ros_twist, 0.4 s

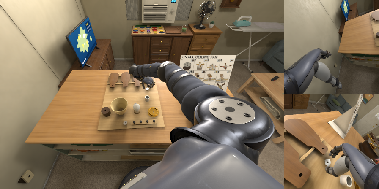R 568 -490 48, 0 0 -100, -46 -89 0, 39, tips 15 20 125, 23 73 126, 6 74 126, -10 41 66, -21 39 59. L 380 332 432, 0 0 -100, -100 0 0, 96, tips 15 12 123, 21 -106 124, 4 -106 125, -13 -107 122, -28 -104 102. Base. Head -40 50. Camera 109 -49 715, 49 -41 -77, -64 -77 0

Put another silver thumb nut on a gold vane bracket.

right_twist: {linear: {x: -0.003, y: 0.000, z: -0.053}, angular: {x: -0.02, y: -0.01, z: 0.00}}
right_gripper: {position: 0.030}
right_thumb: {thumb_x: 0.000, thumb_y: 0.013, thumb_z: 0.000}
right_index: {index_x: 0.000, index_y: -0.014, index_z: 0.000}
right_middle: {middle_x: 0.000, middle_y: -0.014, middle_z: 0.000}
right_ring: {ring_x: 0.000, ring_y: 0.000, ring_z: 0.000}
right_little: {little_x: 0.000, little_y: 0.000, little_z: 0.000}
left_twist: {linear: {x: 0.000, y: 0.000, z: 0.000}, angular: {x: 0.00, y: 0.00, z: 0.00}}
left_gripper: {position: 0.096}
left_thumb: {thumb_x: 0.000, thumb_y: 0.000, thumb_z: 0.000}
left_index: {index_x: 0.000, index_y: 0.000, index_z: 0.000}
left_middle: {middle_x: 0.000, middle_y: 0.000, middle_z: 0.000}
left_ring: {ring_x: 0.000, ring_y: 0.000, ring_z: 0.000}
left_little: {little_x: 0.000, little_y: 0.000, little_z: 0.000}
cmd_vel: {linear: {x: 0.000, y: 0.000}, angular: {z: 0.000}}
head: {pan: 0.00, tilt: 0.00}
